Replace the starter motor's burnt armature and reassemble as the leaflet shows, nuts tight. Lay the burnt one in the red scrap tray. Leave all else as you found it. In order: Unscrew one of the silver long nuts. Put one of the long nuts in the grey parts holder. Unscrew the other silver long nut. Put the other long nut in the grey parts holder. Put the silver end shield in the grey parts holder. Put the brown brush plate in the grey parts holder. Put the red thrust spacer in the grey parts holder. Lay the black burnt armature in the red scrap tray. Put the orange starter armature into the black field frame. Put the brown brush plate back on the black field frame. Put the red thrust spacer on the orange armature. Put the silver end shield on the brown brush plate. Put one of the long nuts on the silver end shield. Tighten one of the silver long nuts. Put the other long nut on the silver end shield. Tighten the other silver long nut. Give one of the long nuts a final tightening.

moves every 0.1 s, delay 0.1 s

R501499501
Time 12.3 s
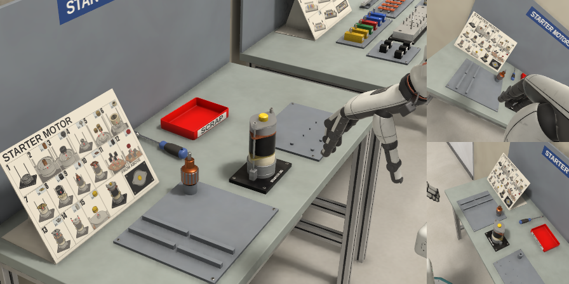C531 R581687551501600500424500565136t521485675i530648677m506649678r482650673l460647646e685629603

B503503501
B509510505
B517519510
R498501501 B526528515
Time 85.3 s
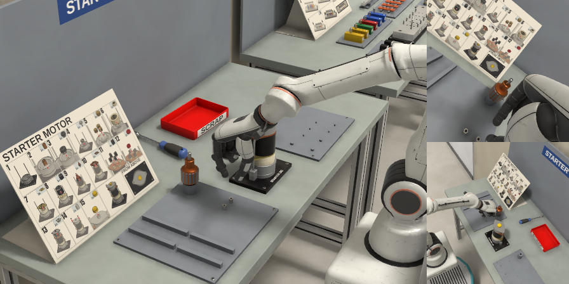C531 R516744628499600500414499552007t521546676i522587678m509562605r486556593l470555584e637644583

R508453512500500499500
R512456518
R516460524
R521466531
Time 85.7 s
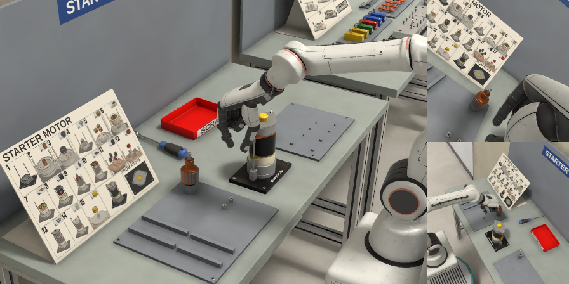C531 R520724635499600500414499551007t521546676i522587678m509562605r486557593l470555584e644646579

R524474536i501500500m499500501
R526481539
R527488541m499500500
R527494541
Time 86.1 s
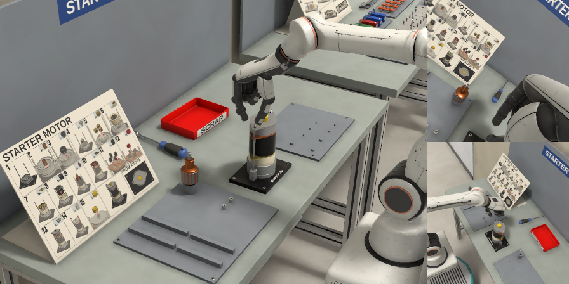C531 R532713652499600500414499551007t521546676i523587678m508562606r486557593l470555584e641646572

R525497538
R521499529
R515500522
R508500512
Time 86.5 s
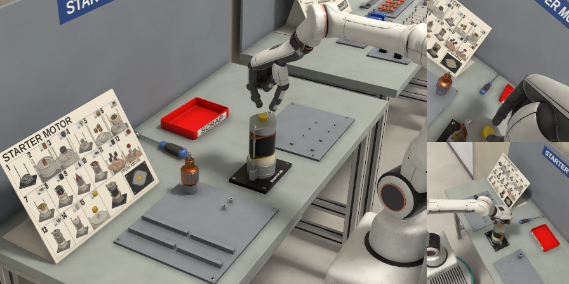C531 R541712665499600499414499551007t521546676i523587678m508562605r486557593l470555584e635645571

R503501504
hold
hold
hold
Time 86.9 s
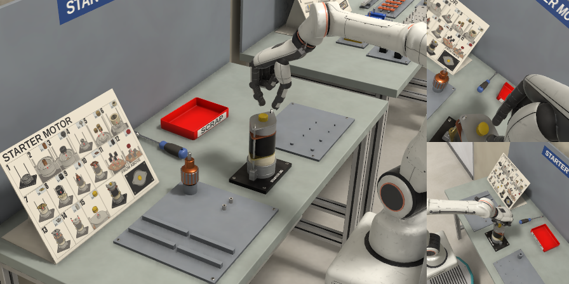C531 R542712666500600500414500551007t521546676i523587678m508562605r486557593l470555584e635645572

hold
hold
R500500499
hold
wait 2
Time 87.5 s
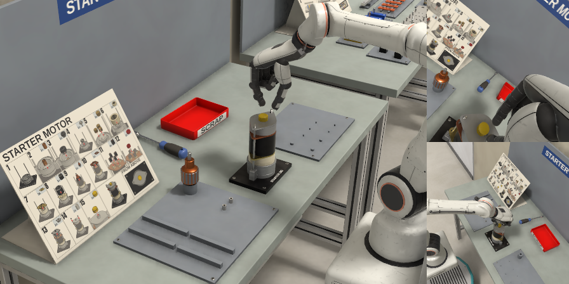C531 R542712666500600500414500551007t521546676i523587678m508562605r486557593l470555584e635645572

Rt500498501i500503501m499500501
Rt499487503i501516503m499502508
Rt499466504i503535504m498513542
Rt500450500i507548500m498550566
Rt501457497i506541497m498580559
Rt501470495i509527495m500572529
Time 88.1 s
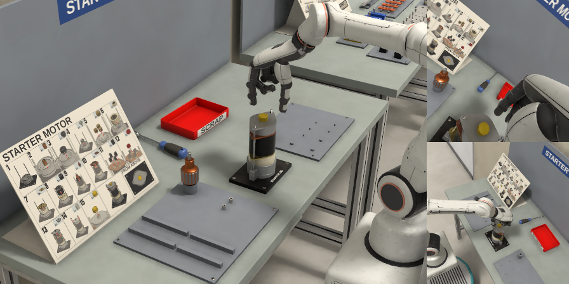C531 R542712666500600500414500551083t521506680i528629681m505590663r486557593l470555584e635645572

Ri505513497m503537504
Rt500493498m503514499
hold
hold
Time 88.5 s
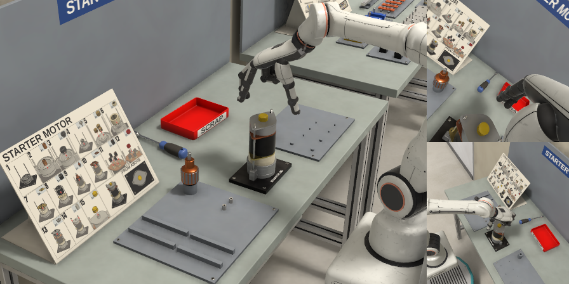C531 R542712666500600500414500551136t521485675i534648677m508647677r486557593l470555584e635645572

R500501500t500503501i500498501m501499500
R496508499t500511501i500491501m501492500
R493516497t500516501i500486501m500487500
R493521497t500513500i500489500m500487500
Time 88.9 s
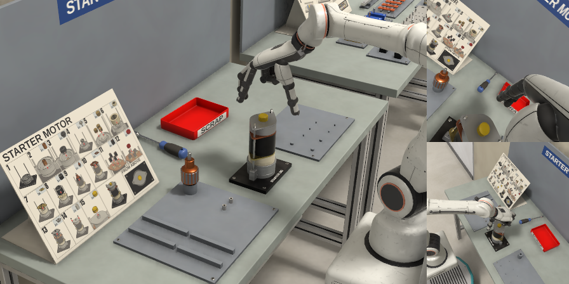C531 R540715666500600500414500551130t521492677i534642679m509644678r486557593l470555584e635645573

R495524498t500511500i500490499m500487500
R497524499t500512500i500489500m500487500
R499520500t500508500i500488500m500488500
R500510500t500506500i500494500m500495500
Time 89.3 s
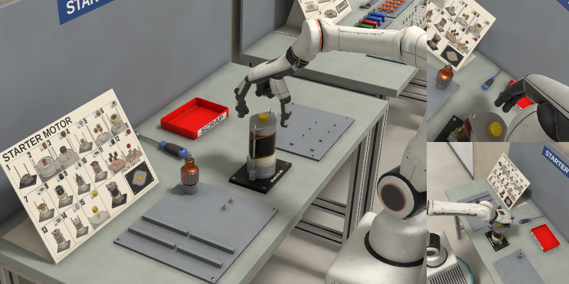C531 R538725665500600500414500551098t521508677i534627678m509626678r486557593l470555584e634645574

Rt500504500i500495500m500496500
R501499500t500504500i500499500m500499500
Rt500501500i500498500m500498500
Rt500505500i500495500m500495500
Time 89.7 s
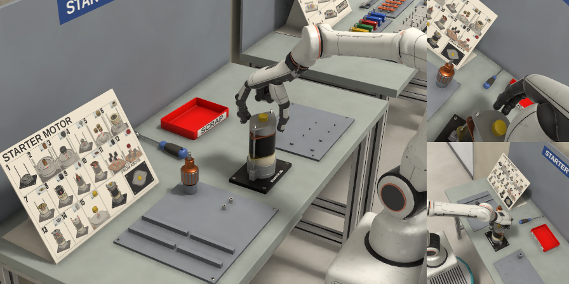C531 R538726665500600500414500551088t521512676i534621678m509622678r486557593l470555584e634645574

hold
Rt500505500i500495500m500495500
Rt500504500i500495500m500495500
Rt500504500i500495500m500495500
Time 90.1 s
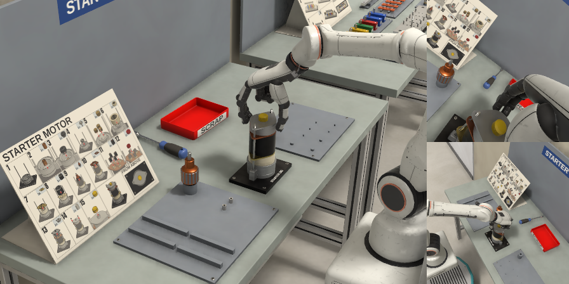C531 R538726665500600500414500551078t522517676i534616678m509617678r486557593l470555584e634645574

Rt500504500i500495500m500495500
Rt500504500i500495500m500495500
Rt500504500i500498500m500499500
Rt500510499i499496499m500497499r500501497l501501497
Rt501516498i499494499m500494498r500500496l501501496
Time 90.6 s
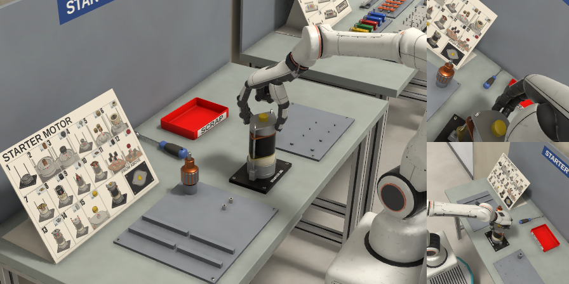C531 R538726665500600500414500551071t521520677i534612678m509612678r486557593l470555584e634645574

Rt501515498r500500496
Rt501515499i499491500m500492499r500500496l501501496
Rr500500496
Rr500501496l501501497
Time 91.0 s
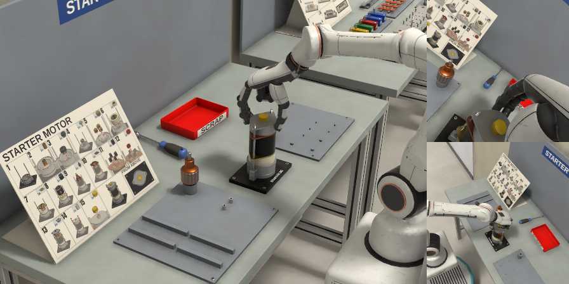C531 R538726665500600500414500551069t521521676i534611678m509612678r486557588l470557579e634645574

R500498500r499501496l500501497
R500488500
R500476500t501516498r499501496l500501497
R501462500
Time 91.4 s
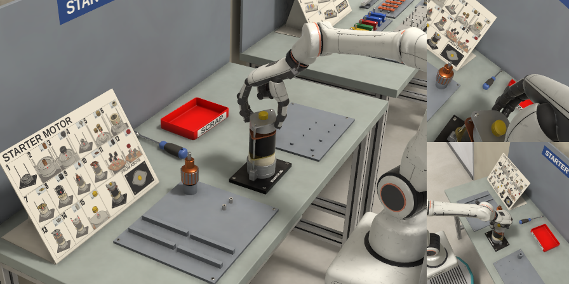C531 R538721665500600500414500551069t521521677i534611679m509611678r486558583l470558575e634645574

R499454497r500501497l500501497
R490457484
R481467469r500502498
R475481458
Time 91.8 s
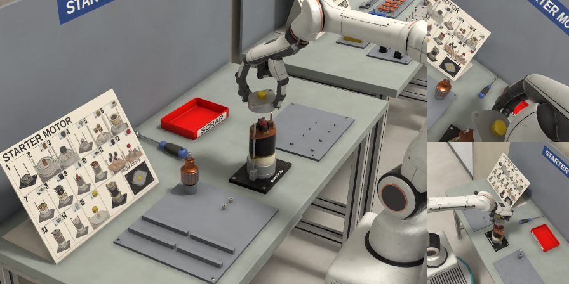C531 R534704658500600500414500551069t521521677i534611679m509611678r486559580l469559573e638646573

R473493454
R472499453r499502499
R472500454
R473502454
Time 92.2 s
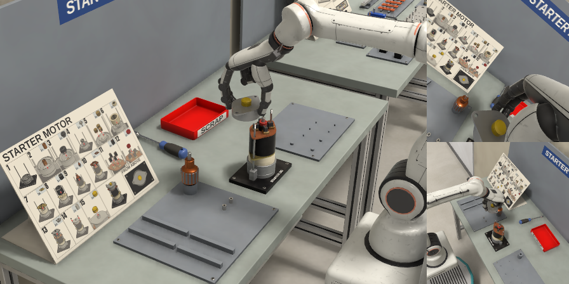C531 R522702638501600501414500552069t521521677i534611679m509611678r485561579l469559572e644646578

R473504453
R473508455
R474514457
R476523460
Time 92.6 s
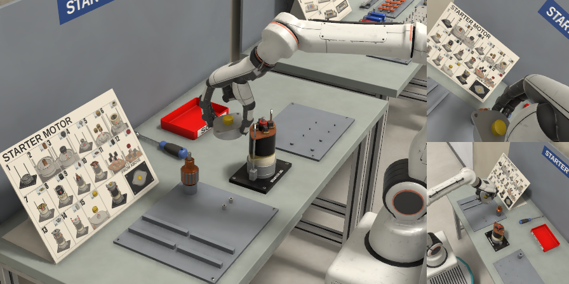C531 R510706618501600501414500552069t521521677i534611679m509611678r485561579l469559572e642645585

R479532463
R484539472
R488545479
R492550486
